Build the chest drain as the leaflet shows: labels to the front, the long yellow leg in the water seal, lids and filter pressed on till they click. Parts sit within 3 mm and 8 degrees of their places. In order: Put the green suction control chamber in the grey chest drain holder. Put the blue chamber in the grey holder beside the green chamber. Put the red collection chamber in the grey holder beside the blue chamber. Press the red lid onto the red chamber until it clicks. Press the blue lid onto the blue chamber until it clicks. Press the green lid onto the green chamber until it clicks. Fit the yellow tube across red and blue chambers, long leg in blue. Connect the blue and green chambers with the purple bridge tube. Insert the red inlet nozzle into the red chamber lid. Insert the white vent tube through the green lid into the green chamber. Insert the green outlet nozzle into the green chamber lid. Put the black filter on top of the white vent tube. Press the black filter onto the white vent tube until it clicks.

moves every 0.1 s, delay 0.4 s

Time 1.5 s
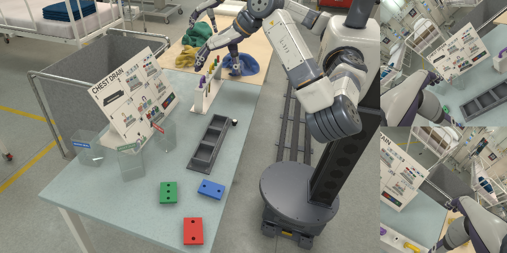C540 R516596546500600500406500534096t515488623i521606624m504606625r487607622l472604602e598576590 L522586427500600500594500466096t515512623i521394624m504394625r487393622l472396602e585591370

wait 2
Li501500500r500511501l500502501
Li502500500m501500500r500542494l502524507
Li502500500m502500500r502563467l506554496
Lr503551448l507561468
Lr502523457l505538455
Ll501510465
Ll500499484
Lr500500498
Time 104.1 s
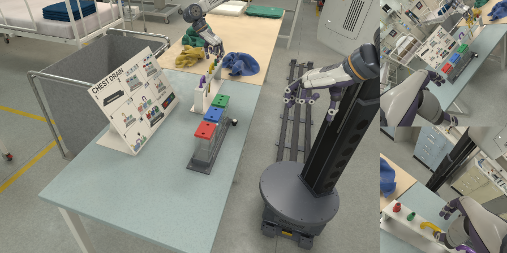C540 R529629543500600500594500465035t515522624i523572626m506572625r490540566l479539560e568559592 L575589378500600500576500436081t515502625i524405625m506405626r490460566l479462559e671538346

R500513500t500504500i500494500m500495500
R500512499t500504500i500494500m500495500
R500507500t500504500i500494500m500495500
Rt500504500i500494500m500495500
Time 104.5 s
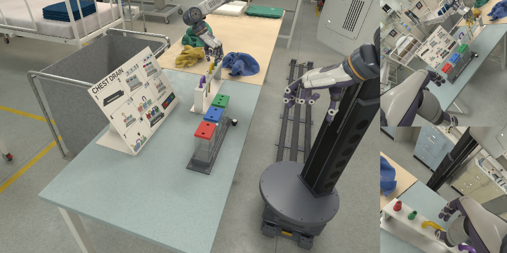C540 R529633544500600500594500465024t515527624i523566626m506567625r490540566l479539560e568560591 L574589378500600500576500436081t515502625i524405625m506405626r490460566l479462559e671538346

Rt500505500i500494500m500495500
R500500500t500505500i500493500m500495500
Rt500500499i500499499m500495500
Rt500504499i499496498m500499499
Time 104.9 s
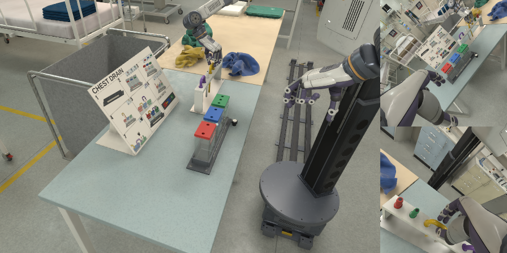C540 R529637543500600500594500465013t515531624i523558626m506560625r490540566l479539560e567562590 L574589378500600500576500436081t515502625i524405625m506405626r490460566l479462559e671538346

Rt501510497i499494498m500498498r500500499l500500499
Rt501516496i499492498m500496498r500500497l501500497
Rt501518495i498490497m500494497
Rr500500497l501500497
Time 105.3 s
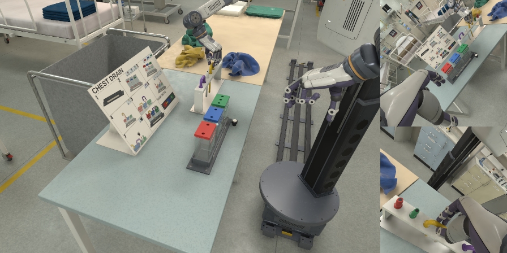C540 R529637543500600500594500465009t515531625i524555626m506555626r490540566l479539560e567562591 L575589378500600500576500436081t515502625i524405625m506405626r490460566l479462559e671538346

Rt501516495i497490496m499494497r500500497l501500497
Ri498493497l501499500
hold
hold
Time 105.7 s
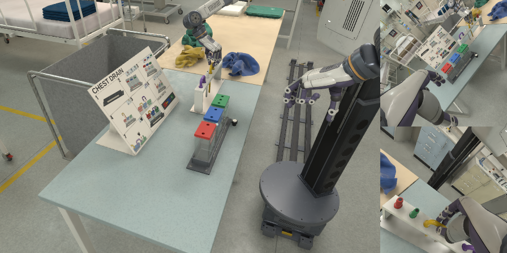C540 R529637543500600500594500465006t515534625i525554626m507556625r490540563l479539557e567562590 L575589378500600500576500436081t515502625i524405625m506405626r490460566l479462559e671538346

Rl501499501
hold
Rl501499501
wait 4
R500494500
R500486500
R500476500
R500470499
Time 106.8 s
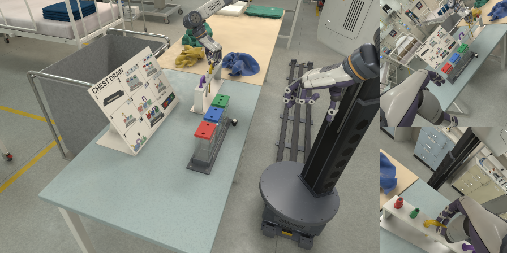C540 R529637543500600500594500465006t515534625i525555626m506556625r490540561l480537557e567562591 L575589378500600500576500436081t515502625i524405625m506405626r490460566l479462559e671538346

R500468499e500486503
R500468500
R500469500
R500468500
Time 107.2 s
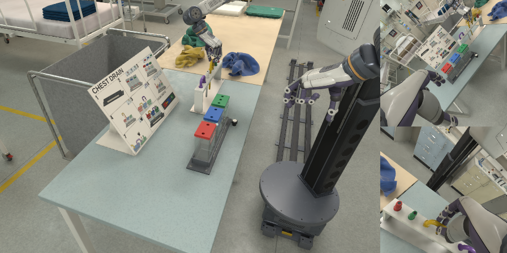C540 R529630544500600500594500465006t515534625i525555626m506556625r490540561l480537557e568561592 L574589378500600500576500436081t515502625i524405625m506405626r490460566l479462559e671538346

R500468500500500499500
R500467500
R501464496500503500500
R504461490500508500500e502486504
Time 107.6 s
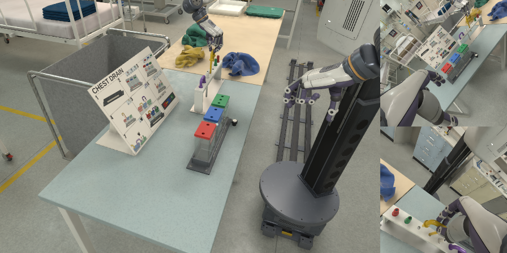C540 R529617543499600500594501465006t515534625i525555626m506556625r490540561l480537557e569555594 L574589378500600500576500436081t515502625i524405625m506405626r490460566l479462559e671538346

R509463478501518500500e505487505
R514466464500528500500e506490507
R518477454500536500500e510494510
R520486449500541500500e511494511
